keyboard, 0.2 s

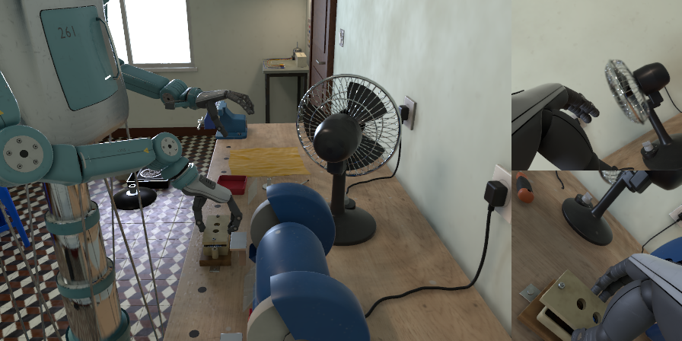R -100 508 829, 0 100 0, 100 0 0, 49, tips 15 13 124, 21 77 125, 4 78 126. L -62 351 1136, 60 69 -41, -74 67 6, 84, tips 15 3 124, 21 -95 126, 4 -97 125. Base. Camera 577, -1 41 91, 100 2 0

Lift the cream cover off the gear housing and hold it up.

R> a4 r12 x15 L> d1 f18 s12 k1 e6 j5 x20 thumb 0 -10 0 index 0 8 0 middle 0 9 0
